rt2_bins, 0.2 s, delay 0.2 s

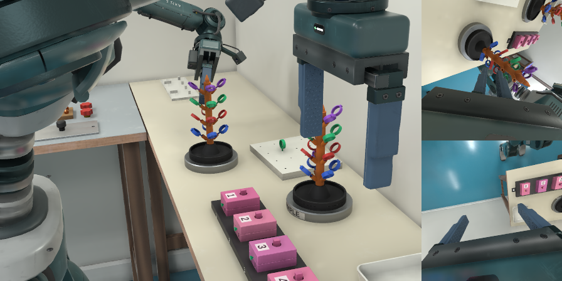R 315 -362 324, 0 0 -100, 0 100 0, 110. L 387 404 144, -29 -68 -67, -1 -69 72, 20. Base. Camera 88 -767 515, 24 90 -37, 96 -27 -5

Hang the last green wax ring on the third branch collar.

0 128 128 128 128 128 128 0 138 128 133 144 140 148 209 128 128 128
